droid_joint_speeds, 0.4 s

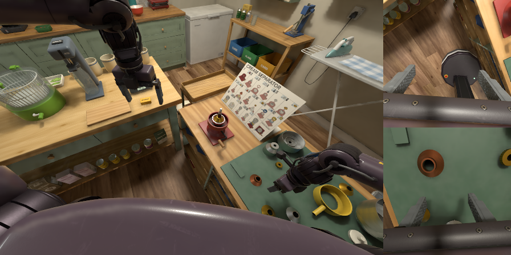R joints 99 89 -127 126 -66 -16 88, 298 -353 84, 0 1 -100, 57 -82 0, 72. L joints 145 39 -131 107 -77 38 147, 461 221 374, 0 0 -100, 0 -100 0, 110. Torso joints 780. Base. Camera 128 8 692, 58 7 -81, 12 -99 0

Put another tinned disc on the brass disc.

[-0.48, 0.87, 0.24, 0.03, 0.21, -0.10, -0.91, 0.34, -0.01, -0.01, 0.00, -0.01, 0.00, 0.00, 0.00, 0.00, 0.001, 0.000, 0.000, 0.000]
